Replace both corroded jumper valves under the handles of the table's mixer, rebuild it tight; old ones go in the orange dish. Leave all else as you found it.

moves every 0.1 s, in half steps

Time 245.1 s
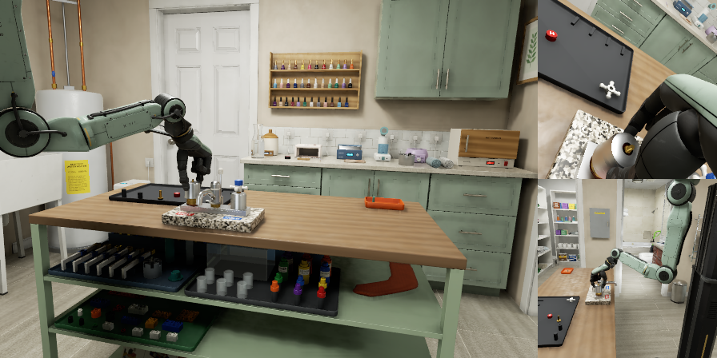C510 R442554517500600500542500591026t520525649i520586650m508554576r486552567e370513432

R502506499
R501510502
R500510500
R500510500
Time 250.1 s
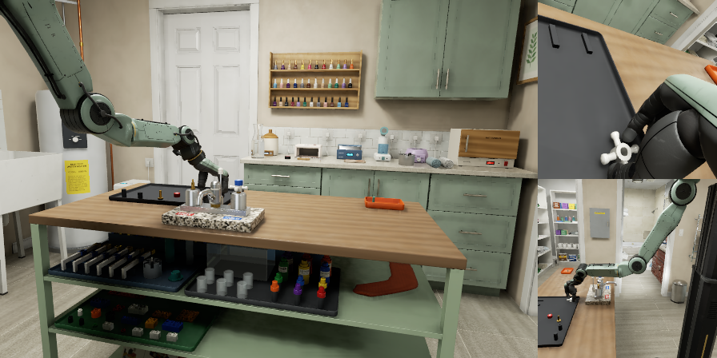C510 R450577563500600500583500555017t520530649i520581650m508552590r486549580e387502468

Rt500505500
Rt500505500i500495500
Rt500504500i500495500
Rt500504500i501495500
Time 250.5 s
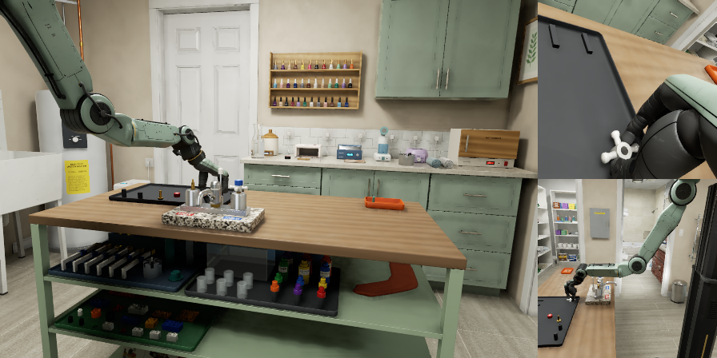C510 R450577563500600500583500555008t519536649i521575650m508552590r486549580e387502468

Rt500505500i501495500
Rt501505499i501495499m500500499
Rt501510497i501490497m500500496r500500497
R500500500t502515495i502485495
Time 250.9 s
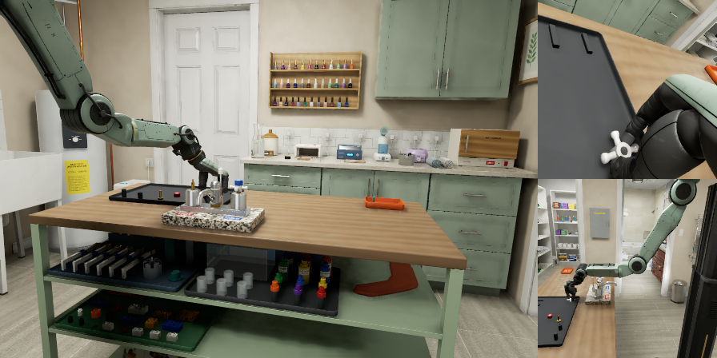C510 R450577563500600500583500555006t519537649i521574650m508552587r486549578e387502468

R500490500m500500496r500500496
R499478498t502516495i503484495m500500496r500500497
R498460490m500500496r500500497
R498446480t501516496m500500496r500501497
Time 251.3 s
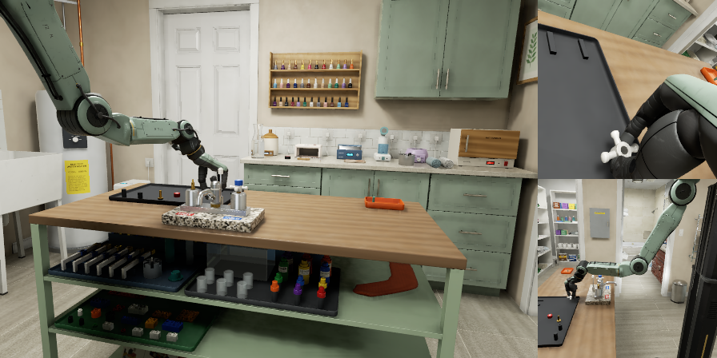C510 R450571562500600500584500555005t520538648i522574650m508552582r486549574e386503467

R495434465m500500496r500501497
R491430448
R489430435m500500496r500501497
R487430426498502501500
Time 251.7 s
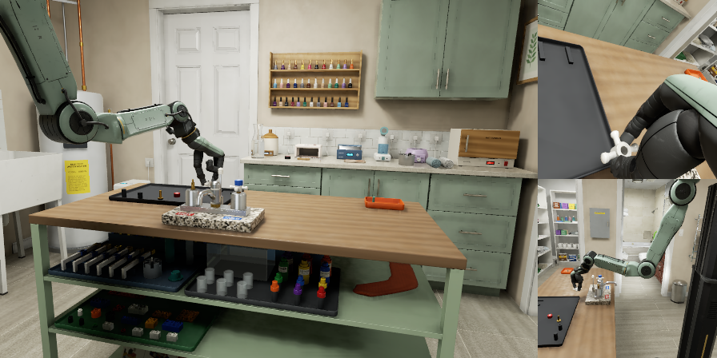C510 R448558552500600501584499555006t519538649i522574650m508552579r486550571e382507456

R487434419t502516495m500501497r500501497
R485440415
R483448409
R483454407
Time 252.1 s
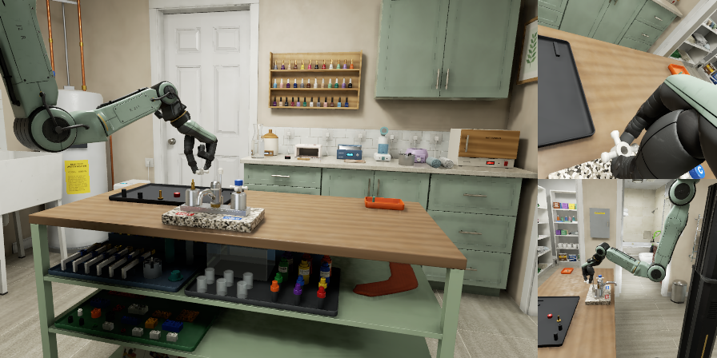C510 R444543531500600501584499554006t519539649i522574650m508553576r486551568e376511444

R486474414
R490496426498502501500
R493516451
R497526478
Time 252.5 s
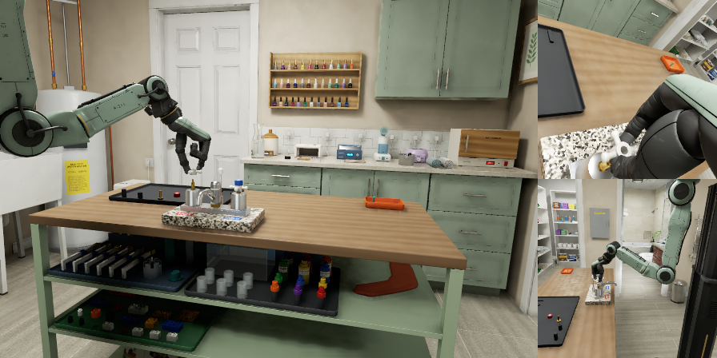C510 R442543517500600501585500553006t519539649i522574650m508553576r486551568e369513433

R498520494
R500508500
hold
hold
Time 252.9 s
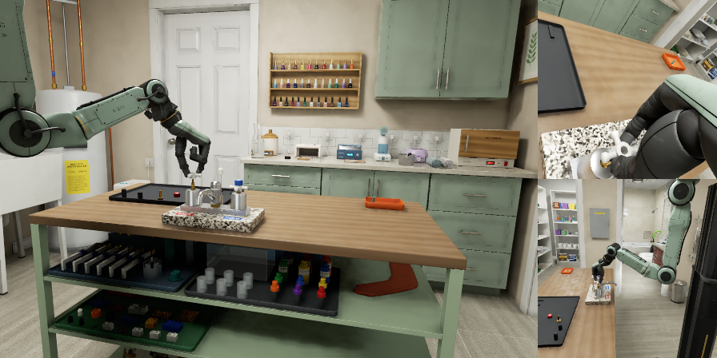C510 R442545517500600500585500553006t519539649i522574650m508553576r486551568e369513432

hold
hold
R500502500
R499506498
R499508498
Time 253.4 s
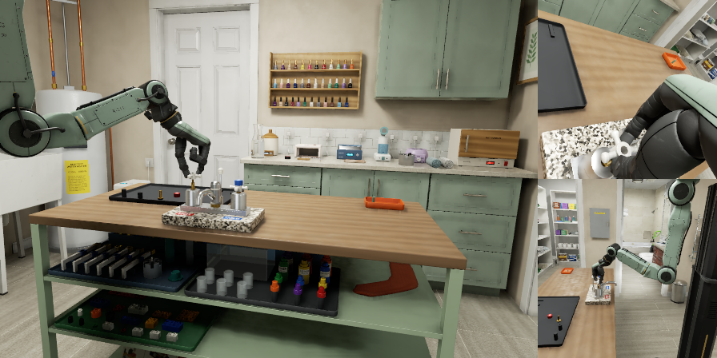C510 R442545517500600500585500553006t519539649i522574650m508553576r486551568e368513431

R500510500
R500510500
R500510500
R500510500
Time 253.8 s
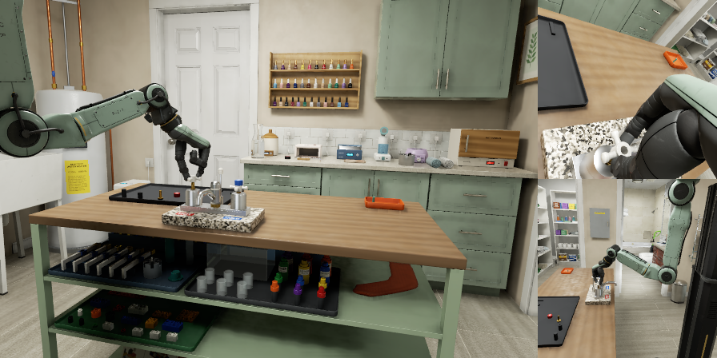C510 R442548517500600500585500553006t519539649i522574650m508553576r486551568e368513431

R500510500t503515496i502484495m500501500r500501499
R500510500
R500510500
R500510500
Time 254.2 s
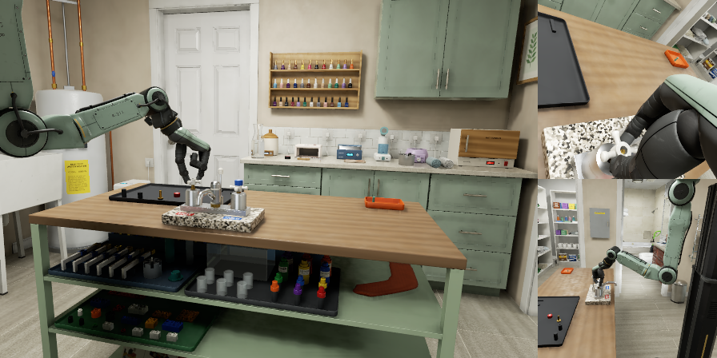C510 R442550517500600500585500553007t521538649i521574650m508554576r486552567e368513431

R500510500
R500510500
R500510500
R500510500
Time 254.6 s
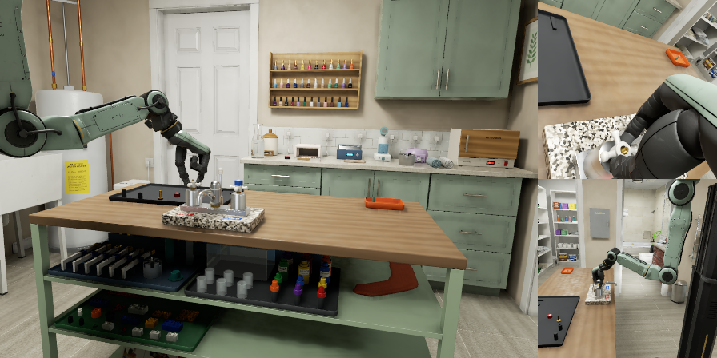C510 R442552517500600500585500553007t521538649i521574650m508554576r486552567e367513430

hold
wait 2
Rt501510497i501490497
R500502500500498500500t500502500i500498500
Rt500499500i500501500
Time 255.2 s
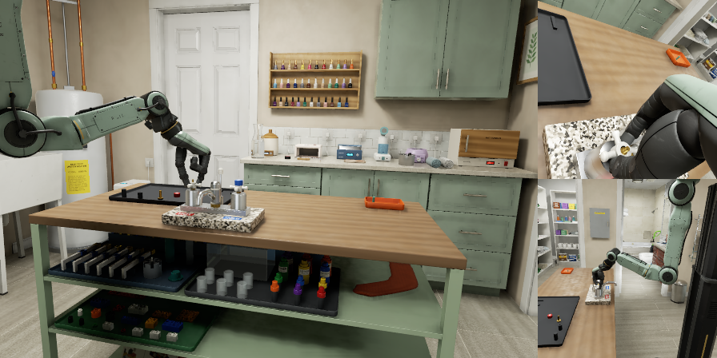C510 R442553517500600500584500554007t521538649i521574650m508554576r486552567e367513430

hold
Rt500499500i500501500
R500502500500498500500i500501500
R500500500t500496500i499504500
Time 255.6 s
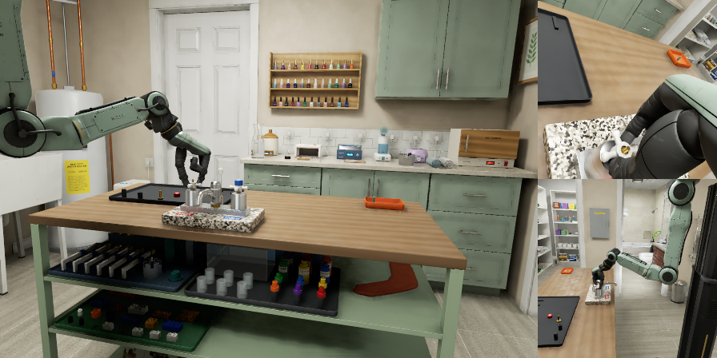C510 R442553517500600500584500554010t520536649i521576651m508554576r486552567e367513430

R500496500t500492499i499508499m500501504r500498505
R500486500500502500500t500491499i499509499m500498508r500499506
R500474500t499494500m500496507r500499506
R500454503500496500500m500499507r500499506
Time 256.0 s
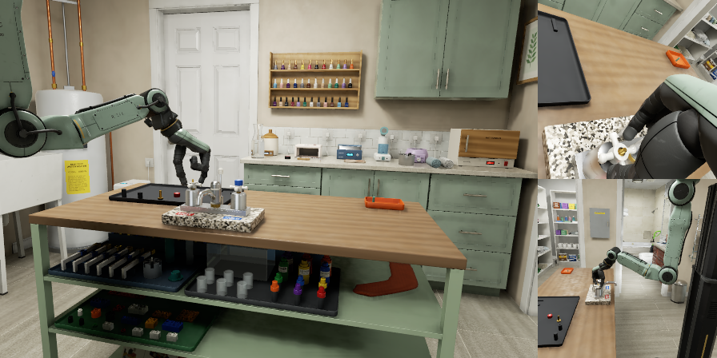C510 R442550517500600500584500554022t520527648i520585650m508552583r486550573e368513430

R494440512500490500500m499500506r500499506
R480456545500482500500r500499505
R466484580500474500500
R457508596498472501500m500500502
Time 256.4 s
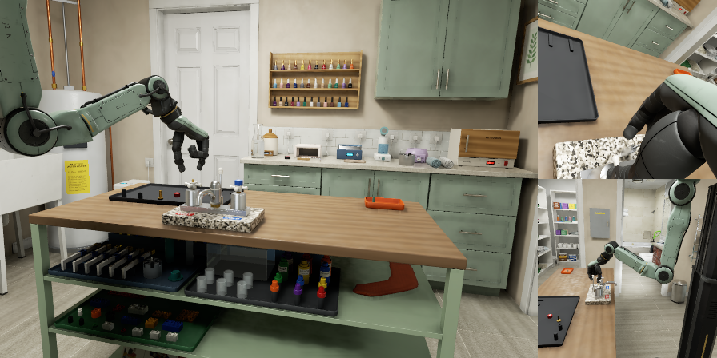C510 R438541526500600500576500565024t519526649i520586650m508552588r486549579e371512436

R454518598500472500500
R456524597500472500500
R456526594501472502500
R457530596503472500500
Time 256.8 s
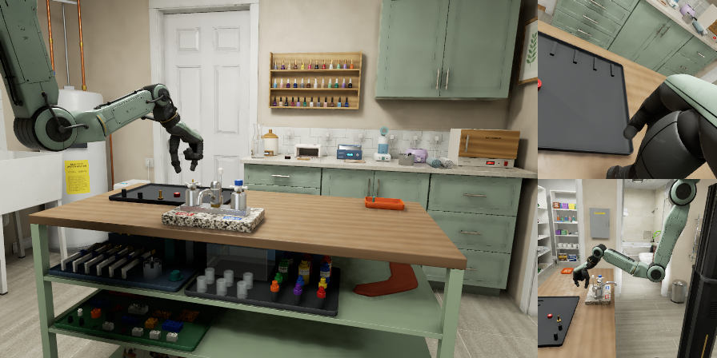C510 R428546547500600499561501579023t519526649i520586650m508552590r486549579e375511447

R459532595503472500500
R459534595503472500500
R458536593503472500500
R458538593503472500500
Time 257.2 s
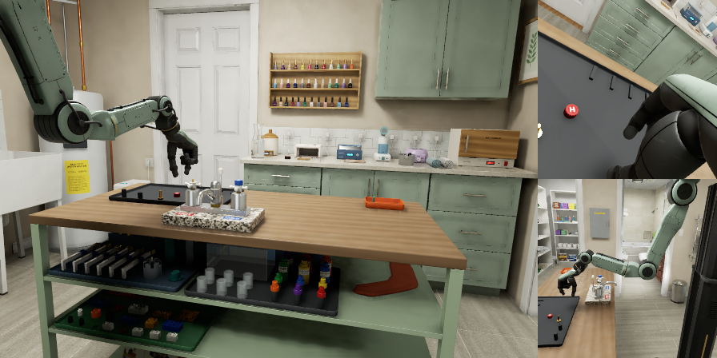C510 R419553568500600499543501591023t519526649i520586650m508552590r486549579e378507460

R459538592503472500500
R462540585503472500500
R465540576503476500500
R476538556503482500500
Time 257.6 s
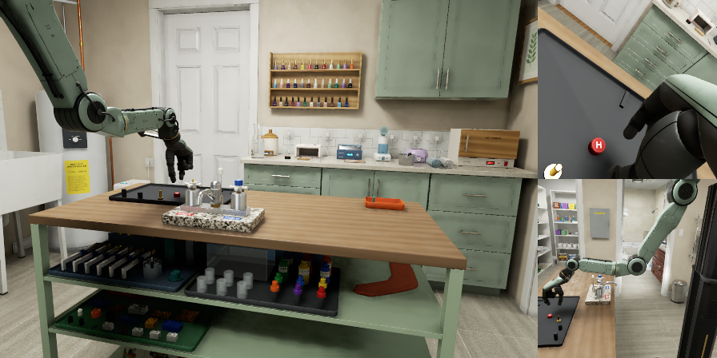C510 R410562587500600499523501597023t519526649i520586650m508552590r486549579e381500475

R485532535503488500500
R493520515
hold
hold
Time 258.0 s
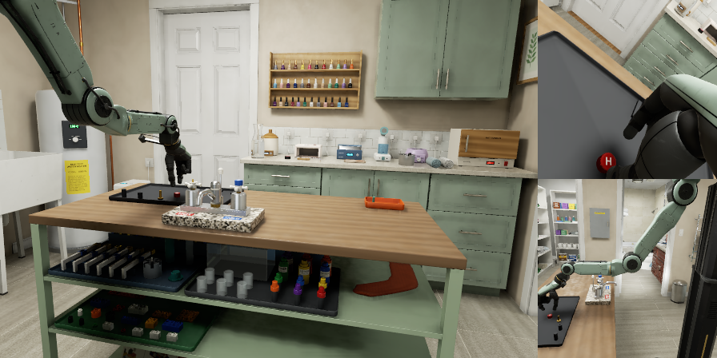C510 R408567592500600500518500598023t519526649i520586650m508552590r486549579e382497480

R502500499500500500500
R502506499t500501499
R503528500t500503499
R503550500t500508498i500494499m500501498r500500498
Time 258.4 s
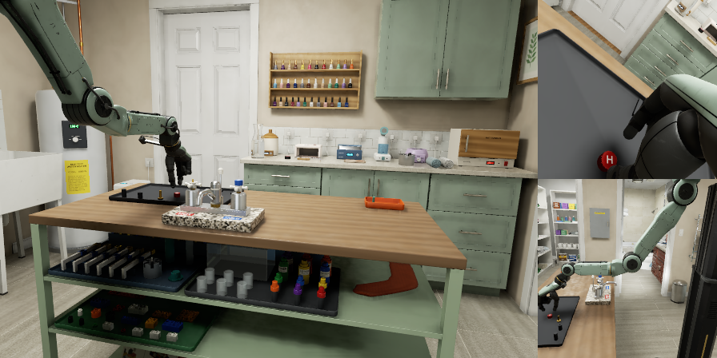C510 R408569591500600500518500598022t520528648i520586650m508552590r486549579e382497480

R501550502t500500501i500498500m500501500r500499500
R501538502t500503500i500497500m500500499
R500518500t500496501i499502501m500500501
R499506498m500500501r500500501
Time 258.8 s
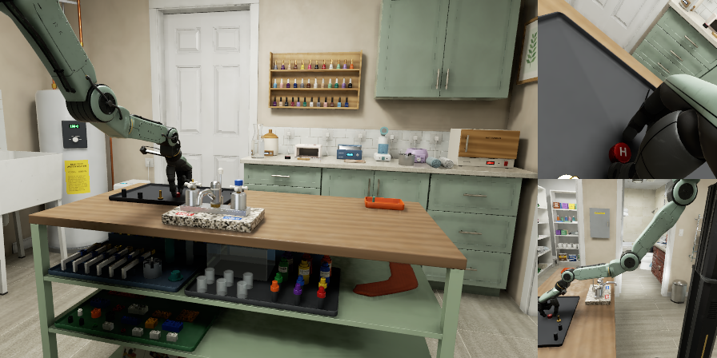C510 R408578592500600500518500598018t520531648i520584650m508552588r486548579e383495483

hold
hold
Rt500502500i500497500
Rt500505500i501494500
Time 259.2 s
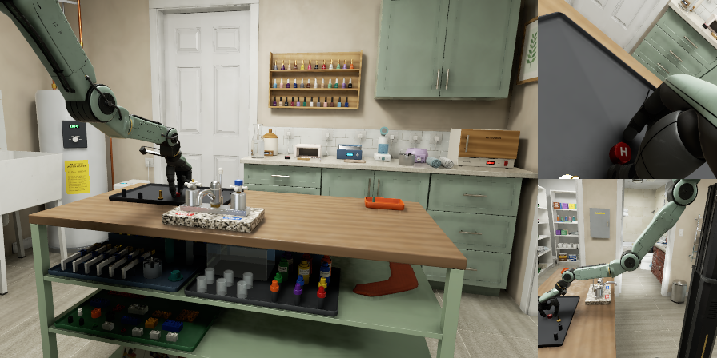C510 R408578592500600500518500598020t519529649i520584650m508552589r486548580e383495483

Rt500505500i501494500
Rt500505500i501494500
Rt500504500i500494500
Rt500504500i500494500
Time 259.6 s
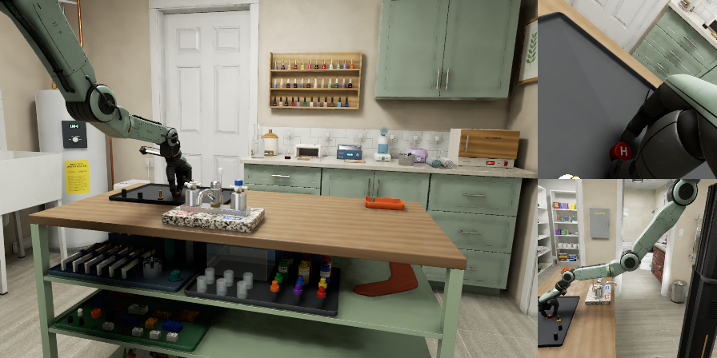C510 R408577592500600500518500598011t520534649i521577650m508552589r486548580e383495483

Rt500504500i501494500
Rt500503499i501496499r500500499
Rt501508497i502491497m500500497r500501497
Rt502514496i502487495m500500496r500500496
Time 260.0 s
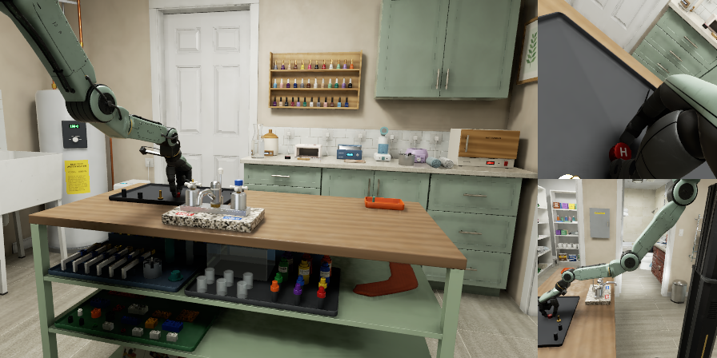C510 R408577592500600500518500598010t519535649i521575650m508552589r486548579e383495483

R500498500r500500496
R502488499500498500500t501515496i501487496m500500496r500500497
R502478496500496500500m500500496r500500497
R510468479500490500500m500500496r500501497
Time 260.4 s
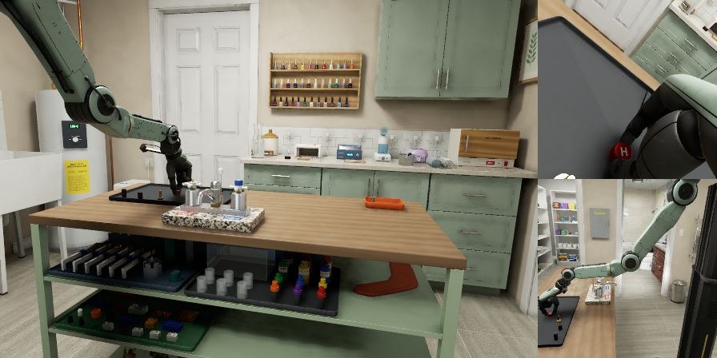C510 R409574591500600500515500599008t519536648i521574650m508553583r486549574e383496481

R519458457500484500500t502514496m500500496r500501497
R530450435500478500500m500500496r500501497
R536448419500474500500
R540448411500472503500t503513497m500500497r500501497
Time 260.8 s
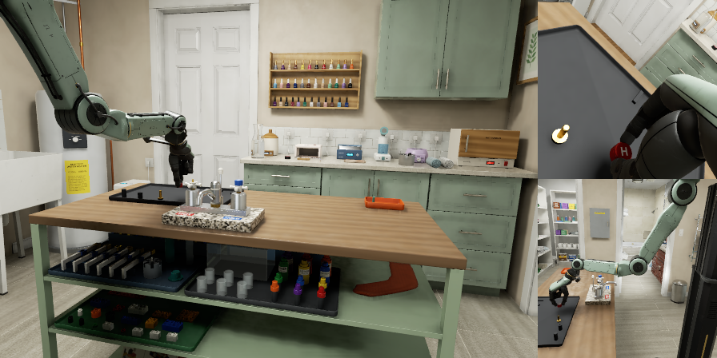C510 R415563576501600501498499600008t519536648i521574650m508553579r486550570e384502469

R540450411498470501500
R540452411498470501500m500501498r500501498
R542452410498472501500
R543454409498472501500
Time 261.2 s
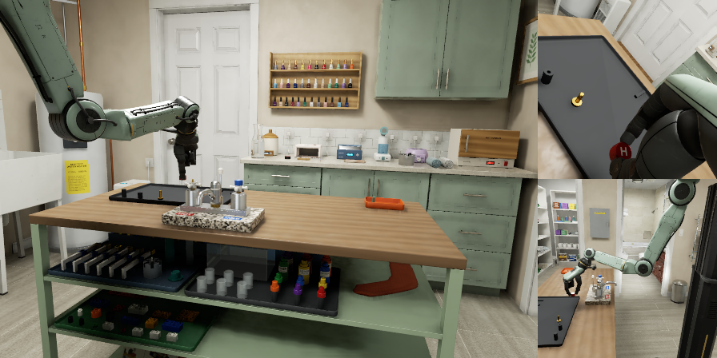C510 R424553556500600501477499597009t520536648i521574650m508554576r486551568e386506458

R542456407497470500500
R542458407497470500500
R544462406497472502500
R544468403497472502500
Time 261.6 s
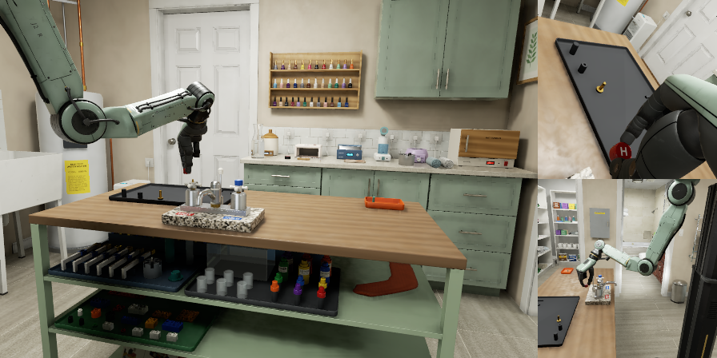C510 R433544536500600501457499590009t520536648i521574650m508554576r486551568e390507452

R544472406496472501500
R540484414497474500500
R533500428498478501500
R522516455497484502500
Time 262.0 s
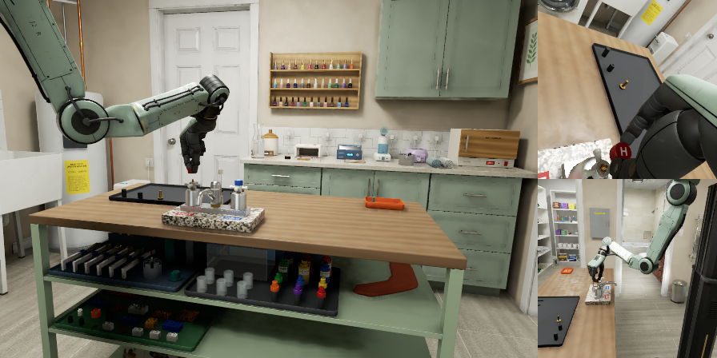C510 R441542519500600501441499581009t520536648i521574650m508554576r486551568e395506448

R511524480496490501500
R504518495497496500500
hold
hold
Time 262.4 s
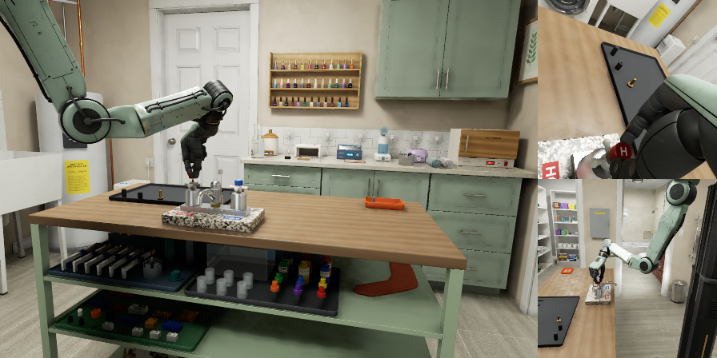C510 R442545517500600500439500579009t520536648i521574650m508554576r486551568e396506448

hold
hold
hold
R500504503
R500506500
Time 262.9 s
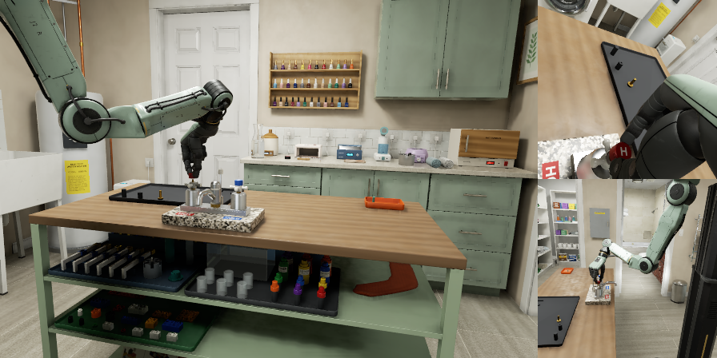C510 R442545517500600500439500579009t520536648i521574650m508554576r486551568e396506448

R500508500
R500508500
R500508500
R500508500
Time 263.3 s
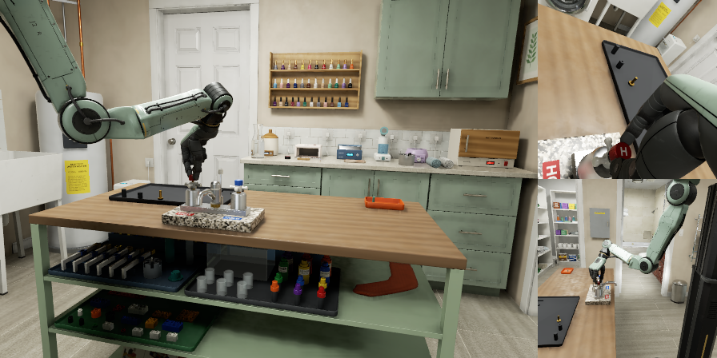C510 R442547517500600500439500579009t520536648i521574650m508554576r486551568e395506448

R500506500
R500502500
hold
hold
R500502500500512500500
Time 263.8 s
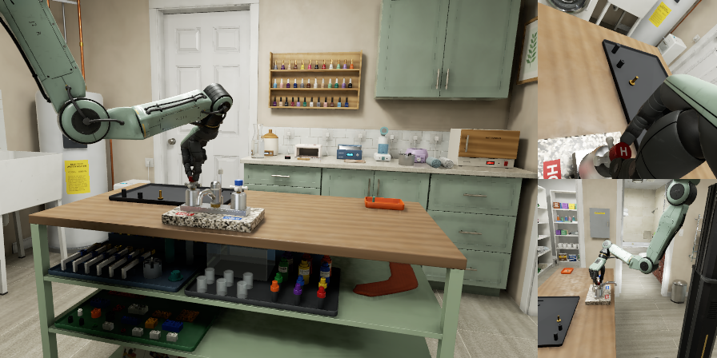C510 R442547517500600500439500579009t520536648i521574650m508554576r486551568e395506448

R500502500500526500500
R500502500500542500500
R500502500500558500500
R500502500500572500500
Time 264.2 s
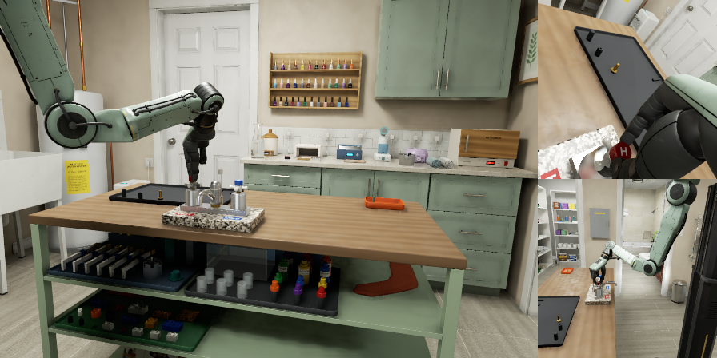C510 R442547517500600500465500594009t520536648i521574650m508554576r486551568e388509443

R500502500500578500500
R500502500502578499500
R502502499502574499500
R500502500502570499500
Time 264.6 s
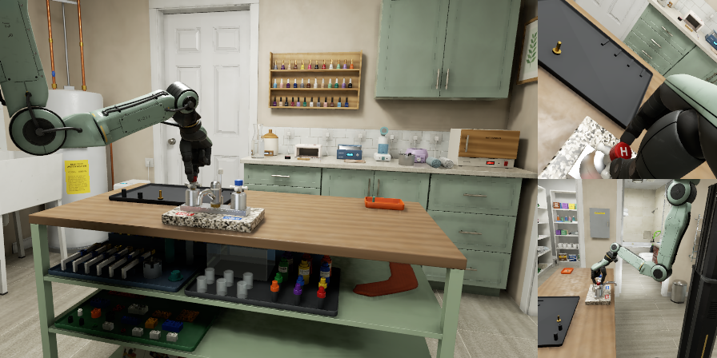C510 R442548517499600500515500599009t520536648i521574650m508554576r486551568e375512435

R500502500499566498500
R502502499499562498500
R500502500500562500500
R500502500500562500500
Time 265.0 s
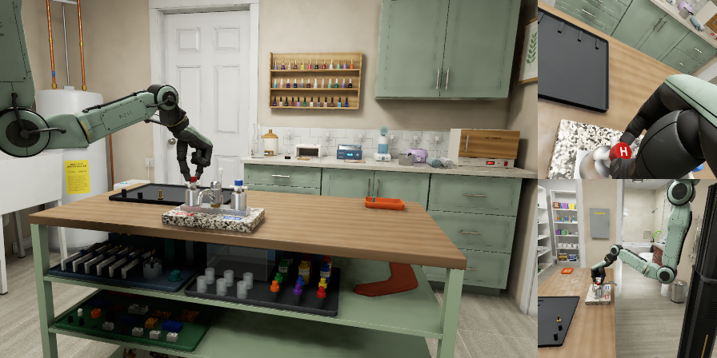C510 R442547517499600500560501580009t520536648i521574650m508554576r486551568e369513431

R500502500499560498500
R500502500499560498500
R500502500500562500500
R500502500500566500500
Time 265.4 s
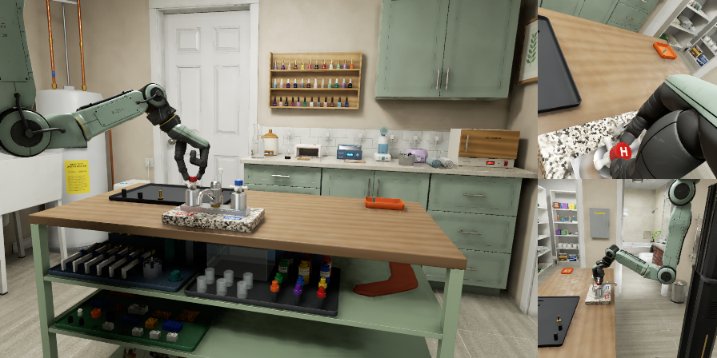C510 R442547517500600500592500539009t520536648i521574650m508554576r486551568e369513433

R500502500500570500500
R500502500498574501500
R500502500498576501500
R500502500498580501500
